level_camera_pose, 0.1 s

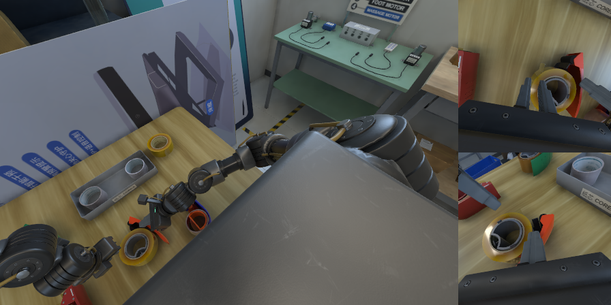R -307 684 171, -75 62 -24, -30 0 95, 0. L -374 661 70, -12 97 23, 67 -9 73, 15. Base. Camera 757, 0 82 58, 100 0 0
R423671293425562476470500595000 L406665268488597523567491573015 B500500500

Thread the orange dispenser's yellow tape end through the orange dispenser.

R424674293427564477469500595000 L404668274494599511569496572015
